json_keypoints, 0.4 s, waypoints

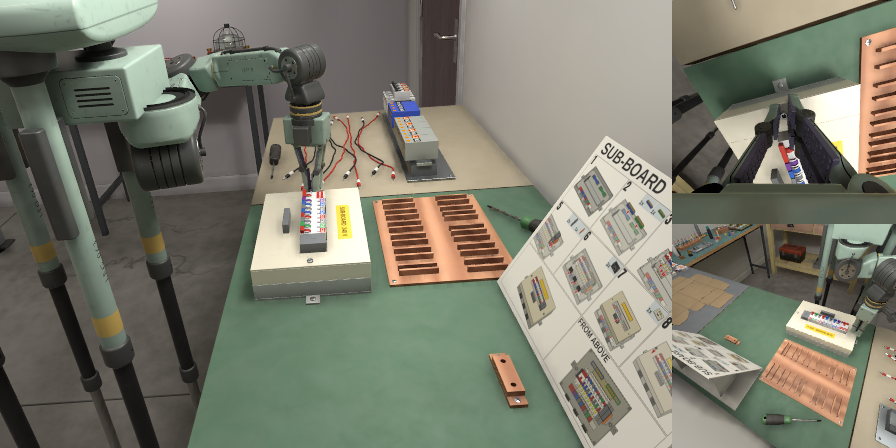R 466 143 83, -1 0 -100, 96 -26 -1, 9. Base. Camera 521 -891 527, -1 88 -47, 100 -2 -6
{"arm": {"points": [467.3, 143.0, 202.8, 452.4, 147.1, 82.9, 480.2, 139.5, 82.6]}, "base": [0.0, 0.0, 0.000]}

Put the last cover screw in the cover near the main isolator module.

{"arm": {"points": [471.1, 137.4, 201.7, 467.0, 147.2, 81.8, 473.8, 128.4, 81.7]}, "base": [-0.2, 0.0, 0.000]}
